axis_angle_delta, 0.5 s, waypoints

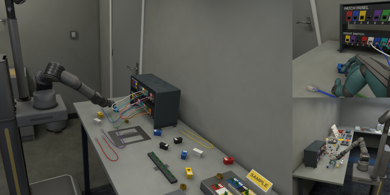R 458 -40 45, 6 68 -73, 100 -9 0, 12, tips 14 22 90, 14 57 92, 5 37 62. Base. Camera -11 -1476 706, 44 82 -36, 89 -45 5

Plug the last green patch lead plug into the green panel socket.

position: -0.3 -1.4 -4.6; rotation: -0.49 -0.08 0.87 0.9; gripper: 1.2; thumb: 0.0 0.1 0.0; index: 0.0 0.0 0.0; middle: 0.0 0.0 -0.1
base: 0.0 0.0 0.0
